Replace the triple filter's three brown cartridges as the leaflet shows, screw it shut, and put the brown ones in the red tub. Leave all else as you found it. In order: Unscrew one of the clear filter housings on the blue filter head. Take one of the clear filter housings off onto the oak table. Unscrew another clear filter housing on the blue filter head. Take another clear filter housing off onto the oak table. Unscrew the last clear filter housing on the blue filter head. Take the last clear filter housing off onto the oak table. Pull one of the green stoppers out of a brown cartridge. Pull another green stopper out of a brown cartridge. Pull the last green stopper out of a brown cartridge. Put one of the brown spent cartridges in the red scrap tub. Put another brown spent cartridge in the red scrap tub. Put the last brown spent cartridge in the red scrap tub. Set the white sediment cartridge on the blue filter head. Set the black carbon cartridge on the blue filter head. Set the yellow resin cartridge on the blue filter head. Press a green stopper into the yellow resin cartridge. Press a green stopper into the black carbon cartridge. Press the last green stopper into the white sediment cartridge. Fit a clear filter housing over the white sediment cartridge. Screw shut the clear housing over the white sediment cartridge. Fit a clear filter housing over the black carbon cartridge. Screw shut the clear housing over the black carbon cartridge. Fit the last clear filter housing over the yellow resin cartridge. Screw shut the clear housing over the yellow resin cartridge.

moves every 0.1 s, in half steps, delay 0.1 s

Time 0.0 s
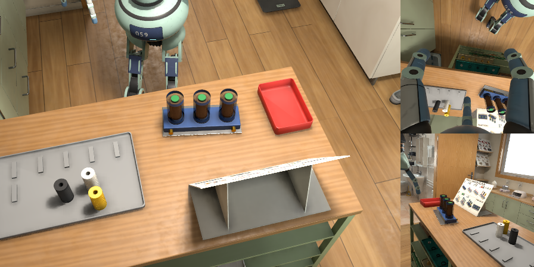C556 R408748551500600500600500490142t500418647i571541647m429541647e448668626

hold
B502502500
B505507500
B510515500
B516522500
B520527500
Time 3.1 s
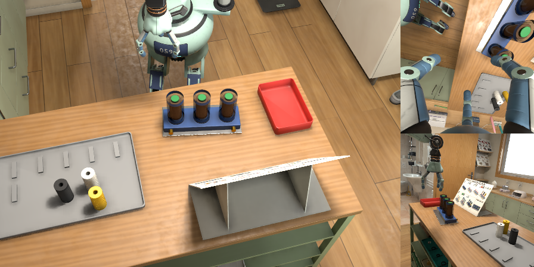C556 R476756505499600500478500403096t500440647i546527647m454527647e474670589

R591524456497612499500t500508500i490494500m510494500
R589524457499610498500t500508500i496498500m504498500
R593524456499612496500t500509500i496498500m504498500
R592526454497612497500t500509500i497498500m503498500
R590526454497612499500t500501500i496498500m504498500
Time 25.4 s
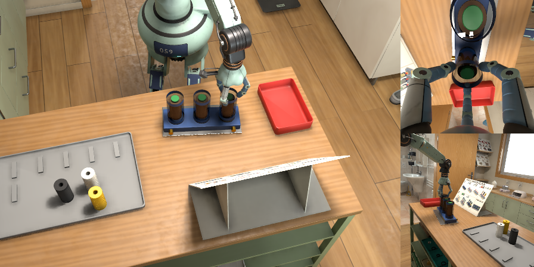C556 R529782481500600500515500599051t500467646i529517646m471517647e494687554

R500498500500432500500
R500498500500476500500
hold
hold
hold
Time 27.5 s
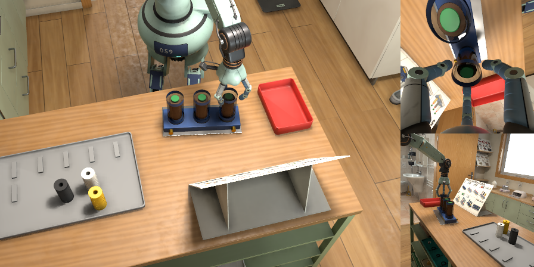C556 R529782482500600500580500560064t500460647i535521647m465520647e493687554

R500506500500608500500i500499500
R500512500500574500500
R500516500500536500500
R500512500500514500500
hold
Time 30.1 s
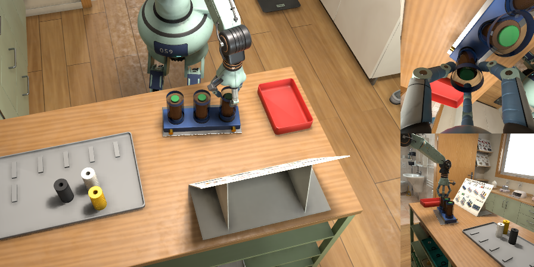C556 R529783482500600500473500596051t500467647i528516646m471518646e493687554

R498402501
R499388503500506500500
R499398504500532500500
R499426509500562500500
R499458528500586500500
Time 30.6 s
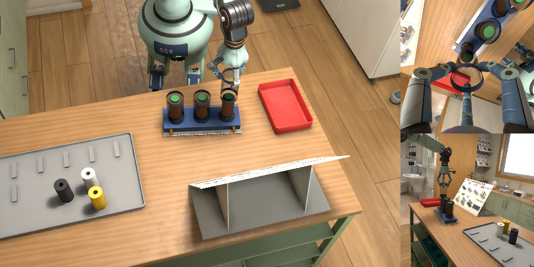C556 R529757482500600499490501599051t500467647i528516646m470517646e491682560

R499488547502598499500
R497514558502604499500
R497528558500608500500
R497536554500608500500
R498540551502608499500
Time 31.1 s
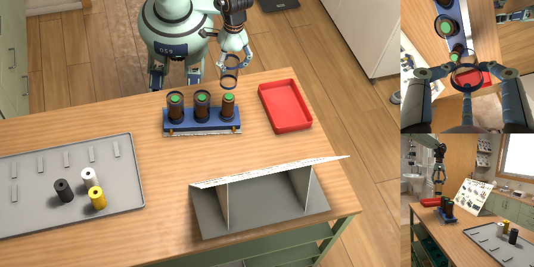C556 R528758495500600499575501567051t500467647i528516646m470517646e487676571

R498544549502610499500
R497548547500610500500
R498550543499608498500
R497552541501610497500
R498556532502610499500
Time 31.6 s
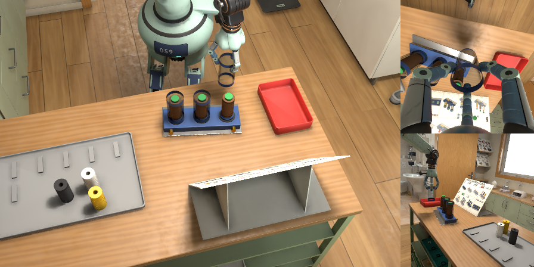C556 R527771508500600499596500471051t500467647i528516646m470517646e485674576

R500560525502610499500
R500564513500608500500
R499566504500608500500
R500562500499588498500
R500554500499562498500
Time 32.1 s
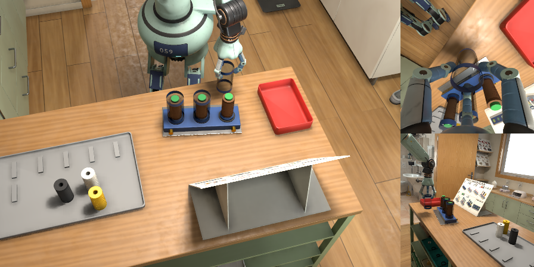C556 R527789513500600500527500404051t500467647i528516646m470517646e488676571

R498540501500532500500
R498526501
R500512500
hold
hold
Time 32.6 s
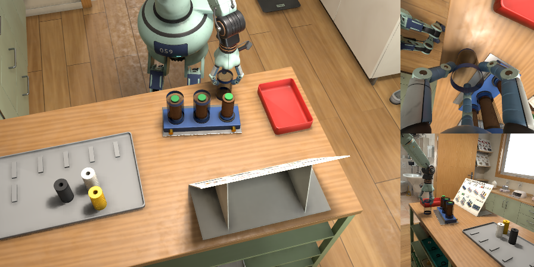C556 R527796513500600500506500400051t500467647i528516646m470517646e490678568

R500500500500500500500
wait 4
Ri470482484m530479484
hold
hold
Rt500519493i478487490m522485490
Rt500506498i493496498m507495498
Rt500499500i501501500m499501500
R500502500t500497500i503502500m497502500
Rt500495500i505503500m496502500
Rt500493500i507504500m494503500
Rt500495500i505503500m496502500
Ri503501500m499501500
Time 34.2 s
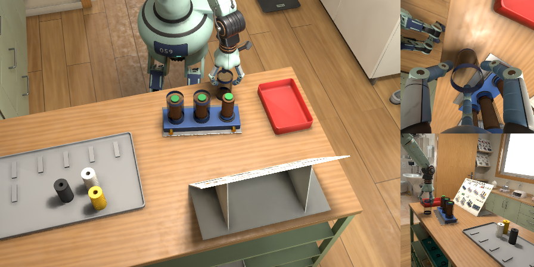C556 R527796513500600500506500400064t500460647i534520647m465520646e490678568

hold
R500498500
R500490500
R500466500
R500444500500510500500
R496438493500546500500
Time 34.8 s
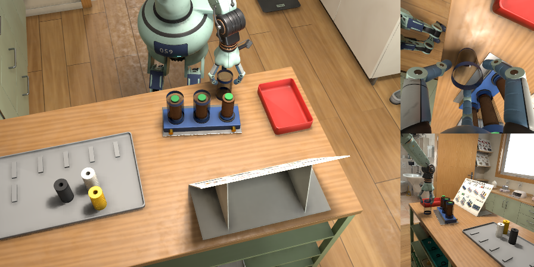C556 R527791513500600500505500400067t500459647i536520647m464521646e488676572

R488444483500582500500
R481454470500600500500
R476464460500604500500
R472472455500606500500
R469478453500604500500
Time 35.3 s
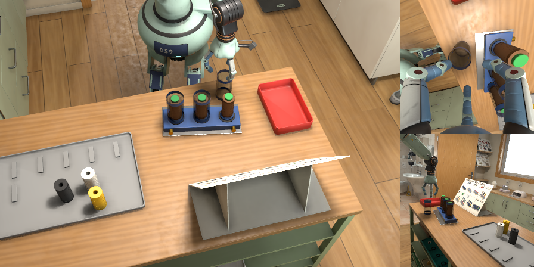C556 R523778505500600500431500427067t500459647i536520647m465521646e485675573

R468480450500606500500
R468484450500606500500
R468488450500606500500
R467490448498604501500
R467492448498606501500
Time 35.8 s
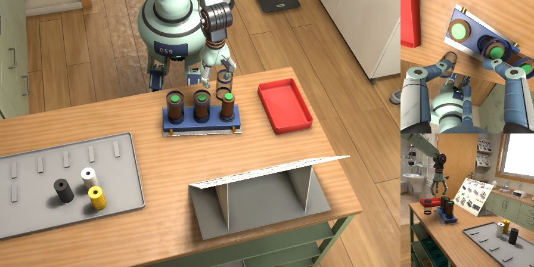C556 R514774492501600500402500518067t500459647i536520647m465521646e485678566

R468496450500604500500
R469504453500598500500
R476508460498584501500
R487506479498548501500
R496502495500516500500
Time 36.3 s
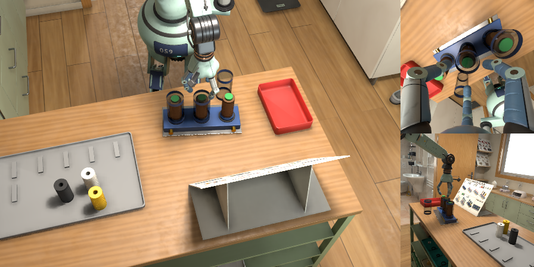C556 R506774480501600500449500586067t500459647i536520647m465521646e484682559

hold
R500500500
R500502500498500501500
R500512500498504501500
R502524499501508502500
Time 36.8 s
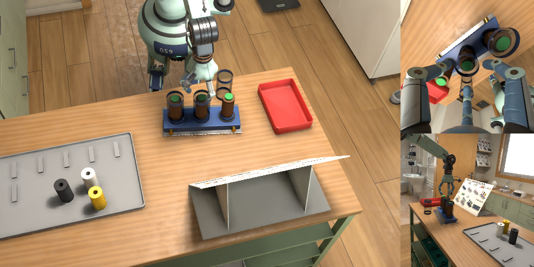C556 R506774480500600499452501588067t500459647i536520647m465521646e484682559

R501534497
R501536497500504500500
R500532500
R501522502
hold
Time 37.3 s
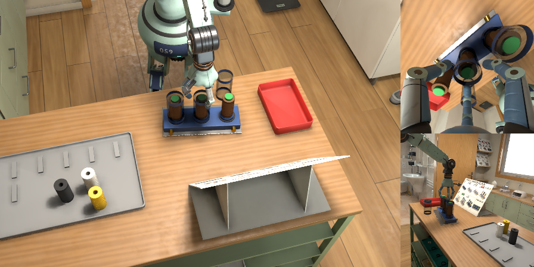C556 R506783480500600500456500590067t500459647i536520647m465521646e485685556

R500502500
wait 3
Rt500501500i499500500
R500500500500498500500t500512500i489494500m510494500
R500500500500496500500
R500500500500496500500t500512500i489494500m510494500
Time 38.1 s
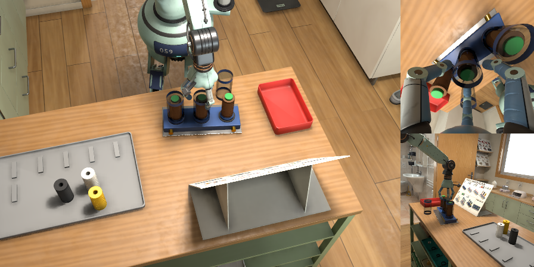C556 R506784480500600500455500589057t500464647i532518647m468519647e485685556

R500500500500494500500t500504498i495497498m505497498
R500502500500486500500t500514495i483490493m517490493
R500502500500470500500t500523490i472483485m528484486
R500500500500434500500t500526489i469481483m532483484
R500498500500400500500
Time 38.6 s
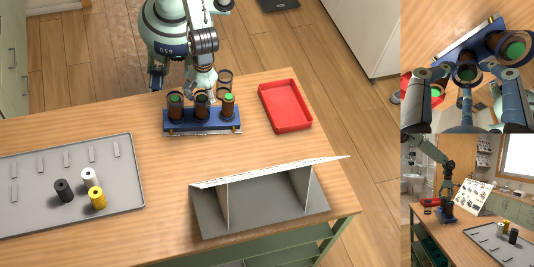C556 R506784480500600500439500579051t500467646i528518646m470516646e485685556

R500498500500386500500i471480484
R500498500500382500500
R500498500500380500500
R498498501501382502500
R497498499501382502500
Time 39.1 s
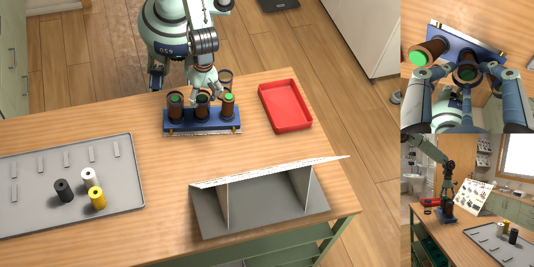C556 R507784480500600500401500484051t500467646i528518646m470516646e485685556

R499498498500382500500
R499498498500380500500
R499498498500380500500
R499498498500382500500
R499498498500380500500i471479484m532485484
